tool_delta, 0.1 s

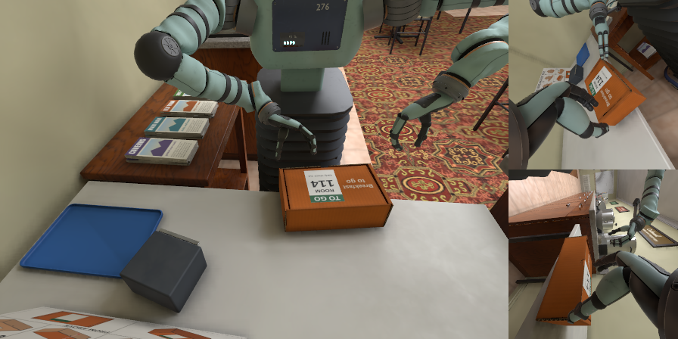R 85 444 570, 8 73 -68, 92 -32 -24, 81, tips 12 -11 103, 18 89 104, 3 89 105. L 324 367 490, 1 98 -21, 99 2 13, 34, tips 12 -16 104, 17 -63 105, 4 -63 105. Base. Camera 1324, -4 66 75, 100 6 0

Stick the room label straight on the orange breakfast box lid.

R521512514503504481500t500500500m500500500 L489489508500500502499t500500500i500500500m500500500
